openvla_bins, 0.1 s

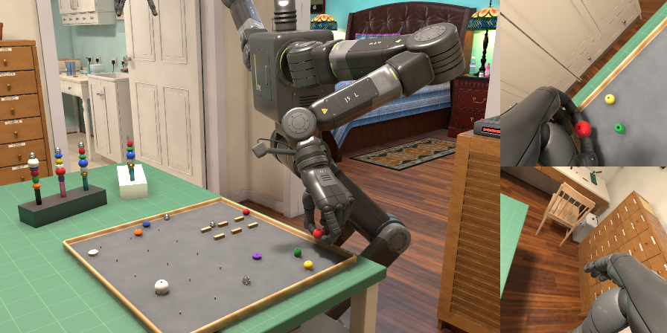R -379 -518 1598, 1 96 28, -97 8 -25, 96, tips 15 -12 123, 21 106 124, 4 106 125, -13 107 122, -28 104 102. L 135 140 906, 0 95 30, -46 -27 84, 8, tips 18 -30 106, 18 -63 108, 7 -44 65, -10 -41 58, -21 -41 52. Base. Camera 423, -1 -96 -28

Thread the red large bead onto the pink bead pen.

127 128 128 128 128 128 255 128 128 128 128 128 128 128 128 128 128 128 128 128 128 128 111 121 130 133 138 133 15 127 129 128 128 128 128 128 128 128 128 129 129 128 128 128 128 128 128
